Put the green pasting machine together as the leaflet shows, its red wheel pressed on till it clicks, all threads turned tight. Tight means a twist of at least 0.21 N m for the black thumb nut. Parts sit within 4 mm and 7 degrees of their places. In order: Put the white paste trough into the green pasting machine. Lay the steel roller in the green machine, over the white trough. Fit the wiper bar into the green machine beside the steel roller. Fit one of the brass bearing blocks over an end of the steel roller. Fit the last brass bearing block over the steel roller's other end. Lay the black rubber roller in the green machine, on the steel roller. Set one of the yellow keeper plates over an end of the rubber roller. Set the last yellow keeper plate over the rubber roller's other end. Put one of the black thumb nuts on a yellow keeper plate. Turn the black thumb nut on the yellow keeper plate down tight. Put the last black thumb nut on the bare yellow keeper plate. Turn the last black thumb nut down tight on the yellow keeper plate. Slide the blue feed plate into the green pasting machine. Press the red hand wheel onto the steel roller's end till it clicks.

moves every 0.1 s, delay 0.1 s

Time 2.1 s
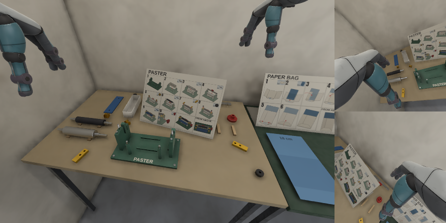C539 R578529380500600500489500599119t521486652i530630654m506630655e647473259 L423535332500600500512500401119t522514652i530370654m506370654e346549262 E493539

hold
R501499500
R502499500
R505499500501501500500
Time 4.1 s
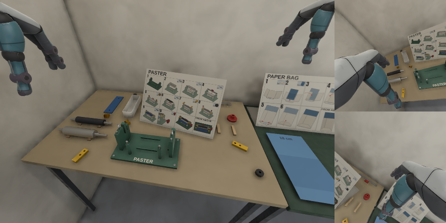C539 R609530374497599513506487599119t521486652i530630654m506630655e663489240 L423534332500600500512500401119t522514652i530370654m506370654e346549263 E493539

R520510495502503502500e511522488
R519511496502503502500
R517513496502504501500
R515514496502504501500
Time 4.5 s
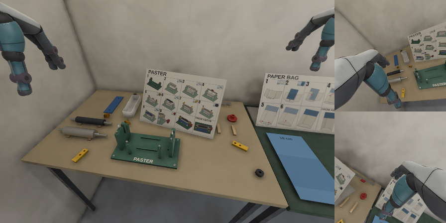C539 R618535372494598517511484598119t521486652i530630654m506630655e668499235 L423534332500600500512500401119t522514652i530370654m506370654e346549263 E493539

R513516497502503502500
R511517498502503502500
R508517499501503501500e506524498
R505517500501503501500e505525501
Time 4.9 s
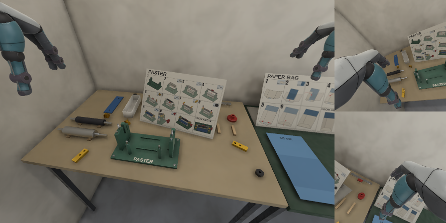C539 R623542371492598520517481597119t521486652i530630654m506630655e672511232 L423534332500600500512500401119t522514652i530370654m506370654e346549262 E493539

R501519502501503501500e505528503
R498518504502502501500e504529505
R495517505502501501500e503529507
R492516506501501501500e502528510
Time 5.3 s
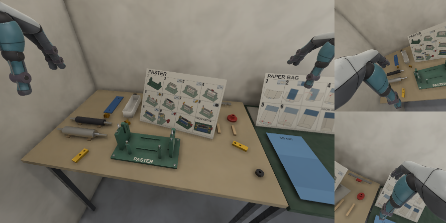C539 R623549373491597523520479596119t521486652i530630654m506630655e674522233 L423534332500600500512500401119t522514652i530370654m506370654e346549263 E493539

R488515507501501501500e501527513
R485514509502500501500e499526516
R482512510e499526517
R480511510502500500500e497523519 Le499498499
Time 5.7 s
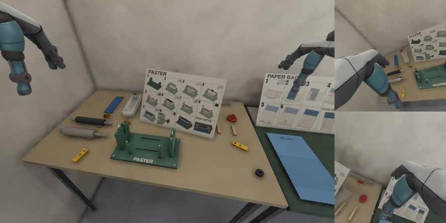C539 R617555376489596525521477595119t521486652i530630654m506630655e674534238 L423534332500600500512500401119t522514652i530370654m506370654e346549263 E493539

R478509511503500500500e496519519
R474507511e494520524
R474505511502500499500e494515523
R476506511502500498500e493511523
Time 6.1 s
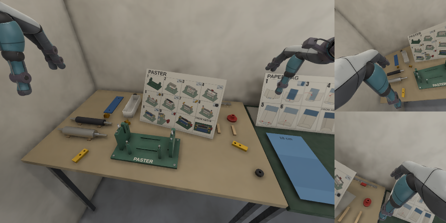C539 R607559381489595528521475594119t521486652i530630654m506630655e672543247 L423534332500600500512500401119t522514652i530370654m506370654e345548262 E493539

R477504510502500498500e493510522
R477502510502500498500e492508523
R478501509502501498500e491505523
R478500509502501497500e493504520
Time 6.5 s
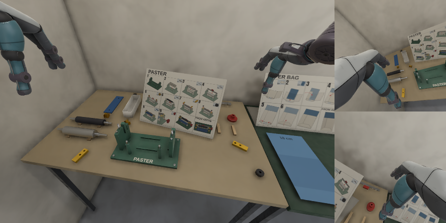C539 R598560385493595531521471594119t521486652i530630654m506630655e669547256 L423534332500600500512500401119t522514652i530370654m506370654e345548262 E493539

R479499508503501497500e491502521
R479498508503502497500e492500520
R480496507503502497500e492498519
R481494507503501497500e491497519 Le501502502
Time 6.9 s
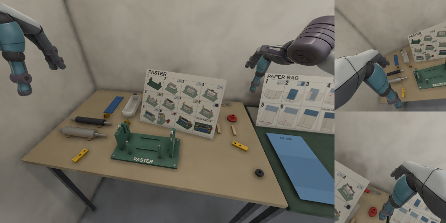C539 R589560389497594535521467592119t521486652i530630654m506630655e665549266 L423534332500600500512500401119t522514652i530370654m506370654e345548262 E493539

R481494506503501497500e491497519
R482494506503501497500e491496518 L500500500
R483493506503501497500e491494517
R484493504503501497500e492493515
